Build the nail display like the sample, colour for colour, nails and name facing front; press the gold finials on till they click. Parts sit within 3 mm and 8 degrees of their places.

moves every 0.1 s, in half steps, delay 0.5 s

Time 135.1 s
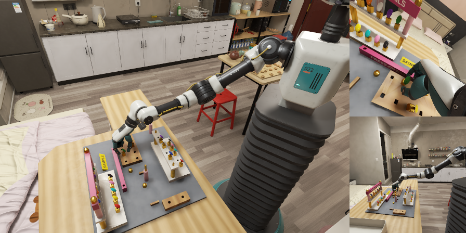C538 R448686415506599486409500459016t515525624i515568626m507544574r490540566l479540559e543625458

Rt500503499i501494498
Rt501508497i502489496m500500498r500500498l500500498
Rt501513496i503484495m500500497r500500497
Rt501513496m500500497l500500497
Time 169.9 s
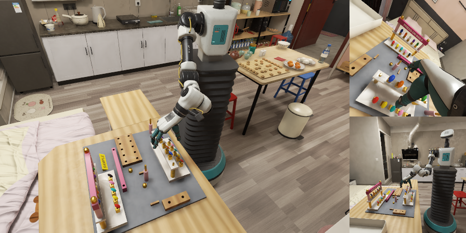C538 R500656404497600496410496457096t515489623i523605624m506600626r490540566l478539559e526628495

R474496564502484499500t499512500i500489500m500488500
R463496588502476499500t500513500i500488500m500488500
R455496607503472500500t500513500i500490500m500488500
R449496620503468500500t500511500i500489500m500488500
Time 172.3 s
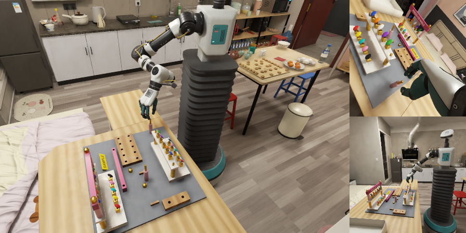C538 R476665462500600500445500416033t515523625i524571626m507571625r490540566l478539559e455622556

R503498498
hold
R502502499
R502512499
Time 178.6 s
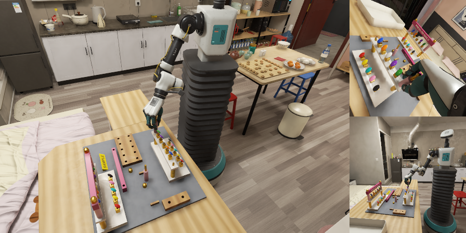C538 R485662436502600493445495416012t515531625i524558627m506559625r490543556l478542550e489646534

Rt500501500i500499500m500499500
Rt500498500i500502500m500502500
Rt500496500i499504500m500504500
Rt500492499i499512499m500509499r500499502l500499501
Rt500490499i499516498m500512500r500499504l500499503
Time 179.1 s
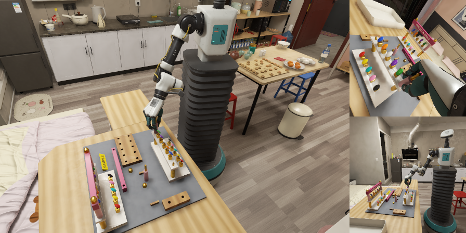C538 R485663436502600493445495416012t515531625i524558627m506559625r490543556l478542550e489646534

Rt500495500i500509499m500507500r500498507l501498506
Ri500502499l500500504
R503490500t500501500i500498500r500500503l500500502
R503478500i500498500r500500502l500500502
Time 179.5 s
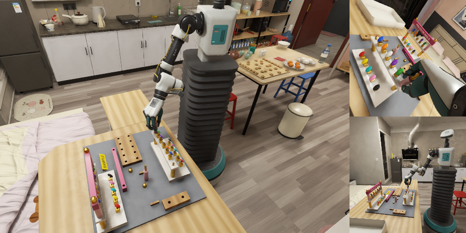C538 R485663436502600493445495416017t515529625i524560627m506561625r490543556l478542550e489646534

R503454500r500500502
R501428502r500500502
R503410500r500500502l500500502
R503408500
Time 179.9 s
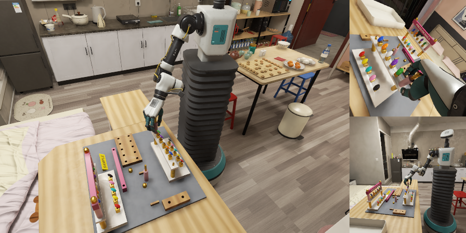C538 R485663436502600493445495416035t515522625i524572625m506571625r490540562l478540556e489646534

R508426501503496500500l501500501
R517452502504488502500
R535476505505474506500l501499501
R559490507507456509500
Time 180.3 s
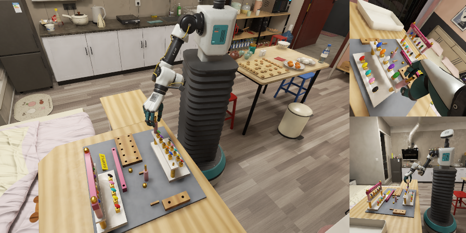C538 R485653436502600493445495416034t515522624i523571625m506571625r490541565l478540557e488644532

R583498508508440514500
R600504510509428518500
R600518510508428519500
R586534511504438518500
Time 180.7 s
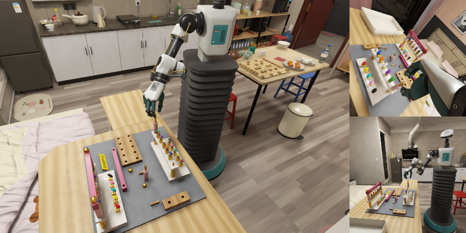C538 R487641436502600494450496414034t515522624i524571625m506571625r490541566l479540559e486640524

R560544508502454512500
R532538508501474507500
R514524504500488503500
hold
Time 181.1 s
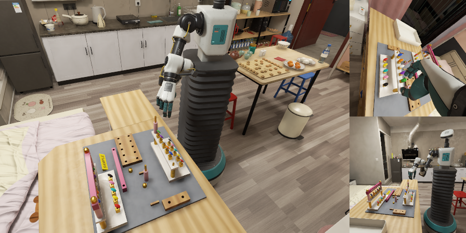C538 R503641437493600499490499401034t515522624i524571625m506571625r490540566l479539560e498644522

R503500500
hold
hold
hold
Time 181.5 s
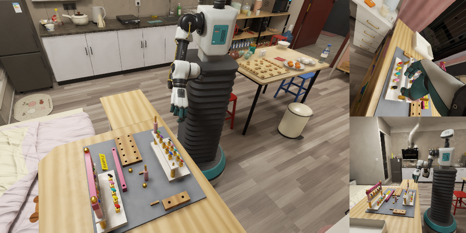C538 R513648438485599498517500401034t515522624i524571625m506571625r490540566l479539560e511649525

B502502498
B507505493
B512509488
B518513483
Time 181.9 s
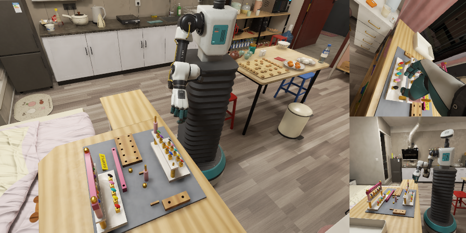C538 R514650438485599497518500402034t515522624i524571625m506571625r490540566l479539560e511649526

B523517478
B528521472
B532523468
B537526464
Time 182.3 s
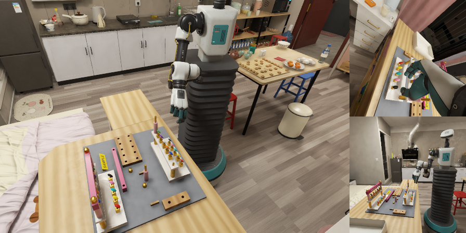C538 R513650438485599497517500401034t515522624i524571625m506571625r490540566l479539560e512649525

B541529460
B544532457
B548534454
B550535451
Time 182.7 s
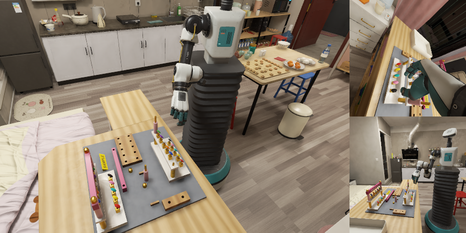C538 R514650433485599499510500401034t515522624i524571625m506571625r490540566l479539560e518649521

B552536449
B554538448
B554538448
B555538447
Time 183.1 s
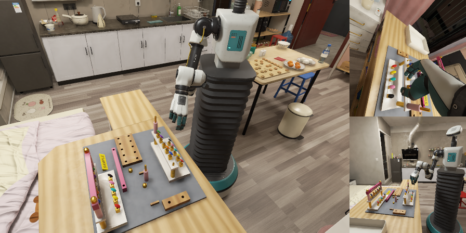C538 R513650427485599500500500400034t515522624i524571625m506571625r490540566l479539560e527649512

B555538447
B553537448
B552536449
B551535451
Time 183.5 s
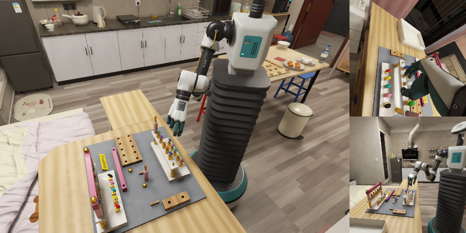C538 R511650415485599502483500401034t515522624i524571625m506571625r490540566l479539560e537649500

B548534454
B545532456
B542530459
B539528462
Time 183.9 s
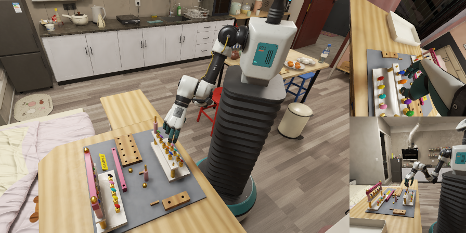C538 R508650405486599505468500405034t515522624i524571625m506571625r490540566l479539560e546649485

B534524467
B530521471
B524518476
B519515480
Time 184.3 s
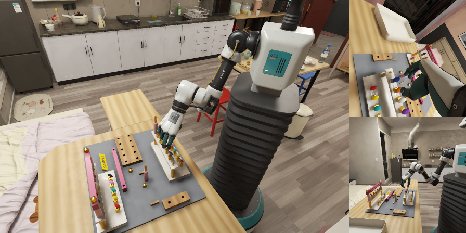C538 R503650397487599507456500410034t515522624i524571625m506571625r490540566l479539560e552649471

B514511486
B509507491
hold
hold
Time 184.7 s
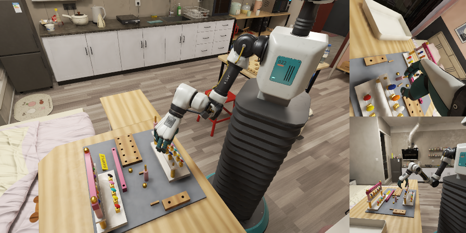C538 R499650392488599508448500415034t515522624i524571625m506571625r490540566l479539560e555649460

hold
hold
hold
hold
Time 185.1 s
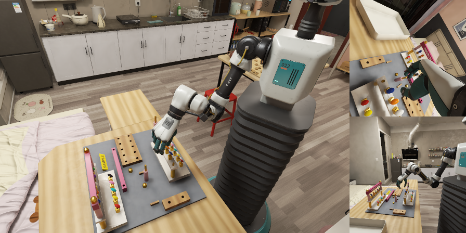C538 R498650390488599509444500417034t515522624i524571625m506571625r490540566l479539560e557649455

R491500495499496498500
R475506492496488495500
R448522486495478491500
R429540478493470485500
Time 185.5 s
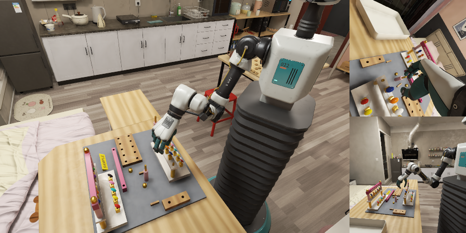C538 R498650391488599508444500417034t515522624i524571625m506571625r490540566l479539560e557649455

R422556475492470483500
R433560477492472486500
R459548484494482492500
R483530491498490497500
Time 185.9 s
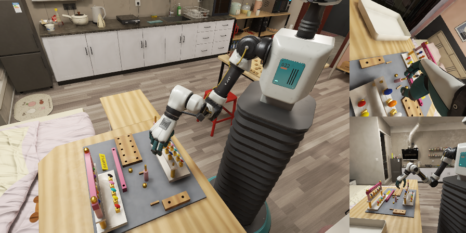C538 R495651389489599506449500414034t515522624i524571625m506571625r490540566l479539560e553648457

R496514498
hold
R501498502498500501500
hold
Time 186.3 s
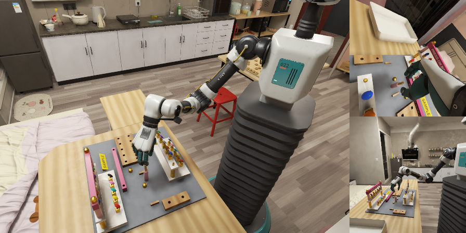C538 R482661385498600502465501406034t515522624i524571625m506571625r490540566l479539560e539641462

hold
R503506500
R503520500
R504544502
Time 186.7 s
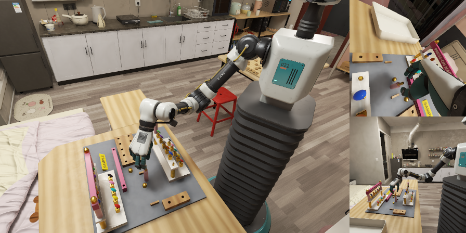C538 R479666384500600501469501405034t515522624i524571625m506571625r490540566l479539560e538640461

R502562503
R502576503
R503572500
R503556500
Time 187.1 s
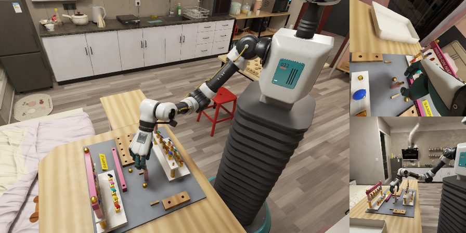C538 R479666384500600500469500405034t515522624i524571625m506571625r490540566l479539560e538640462

R503536500t500505500i500495500m500495500
R503516500
R503504500t500505500i500495500m500495500
Rt500504500i500495500m500495500
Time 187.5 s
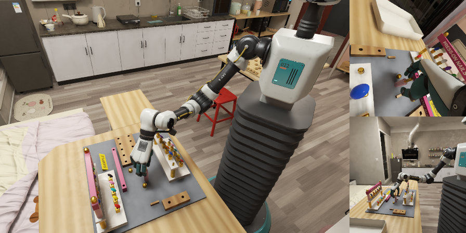C538 R479678384500600500469500405034t515522624i524571625m506571625r490540566l479539560e541642462

Rt500504500i500495500m500495500
Rt500504500i500495500m500495500
Rt500504500i500495500m500495500
Rt500502500i500495500m500495500
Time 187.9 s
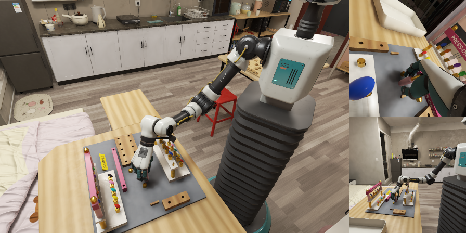C538 R479687384500600500469500405025t515526624i524567625m506567625r490540566l479539560e544644461

Rt500503499i500499499m500499499
Rt501508497i499498498m500498498r500500498l500500498
R503490500t501513496i499496498m500497498r500500497
R503478500m500496498l501500497
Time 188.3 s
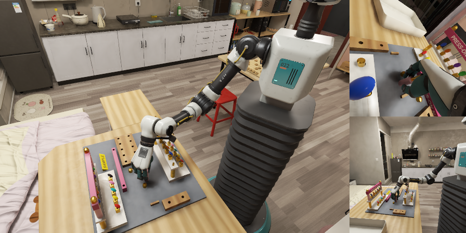C538 R479687384500600500469500405016t515530625i524561626m506561625r490540566l479539560e544644461

R508454501m500495498r500500497
R520426502t501510498r500500497l501501497
R544406504
R572396507i499494498r500500497l500500498
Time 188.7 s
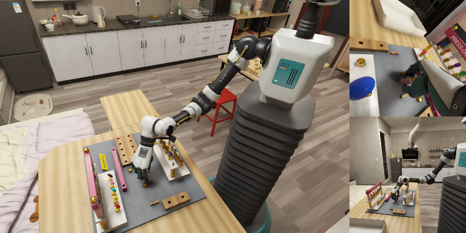C538 R479687384500600500469500405014t515532624i524560625m506560625r490540565l479539559e544644461

R596398508t501510497l500500498
R610402510r500501497l500500498
R604420509
R580448508r500501498l500501498
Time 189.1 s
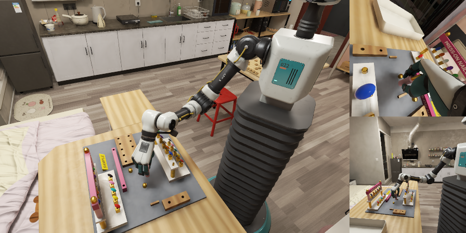C538 R481677384499600500469500405013t515532624i524560625m507560625r490540561l479540555e543643462

R549478504
R526502500
R509510498r499501499l500501499
hold
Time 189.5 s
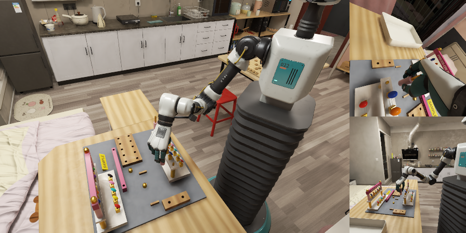C538 R499658386499600500469499405013t515532624i524560625m507560625r490541558l479540553e547646465

R502500499
hold
hold
hold
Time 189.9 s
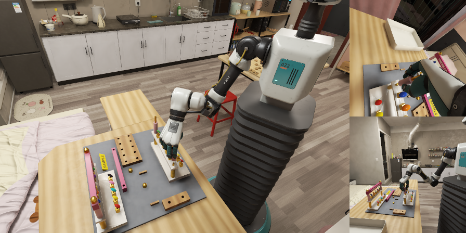C538 R508654387499600500469500405013t515532624i524560625m507560625r490541557l478541551e553649463

R503500500
R503504500501500502500
R503508500
R503508498501500502500
R503508498
R503508498
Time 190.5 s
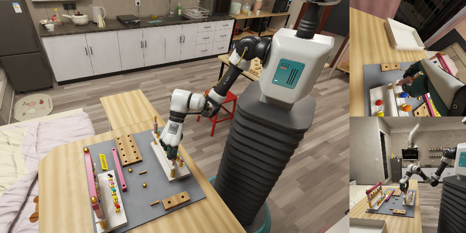C538 R508655387500600500469500405013t515532624i524560625m507560625r490542556l478542551e554649463

R503506500
R503504500
R503504500
R502506499
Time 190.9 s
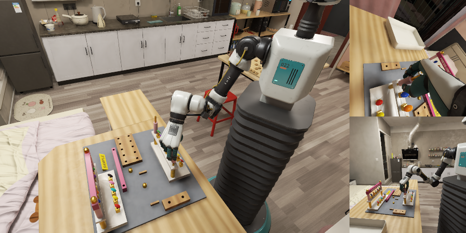C538 R508657387499600501469500405013t515532624i524560625m507560625r490542556l478542551e555650463

R502506499
R503508500
R503508500
R503508500
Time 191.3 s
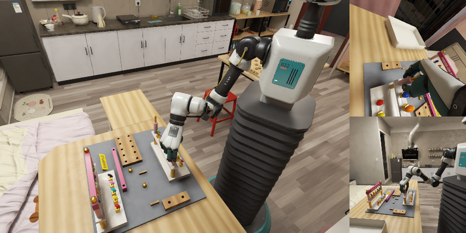C538 R508659387499600501469501405013t515532624i524560625m507560625r490542556l478542551e556650463

R502508499
R502508499
R503504500
R503500500
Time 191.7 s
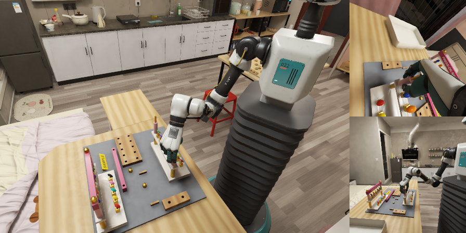C538 R508661387499600501469501405013t515532624i524560625m507560625r490542556l478542551e557651464

hold
hold
Rt501505499i499497500m500497499
Rt500499500i500499500m500499500
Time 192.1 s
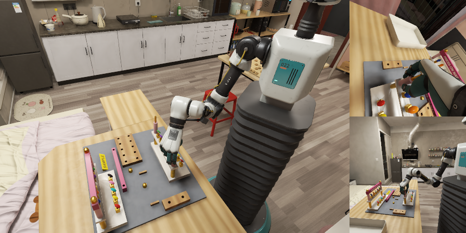C538 R508663386499600501469500405013t515532624i524560625m507560625r490542556l478542551e558651464

Rt500498500i500502500m500502500
Rt500496500i500504500m500505500
Rt500492500i500510500m500511500r500499502l500499501
Ri500509500r501497503l501497503
Ri500506500m500505500r500499506l501498505
Rr500500504
Rr500499503l500500502
Rr500500502l500500502
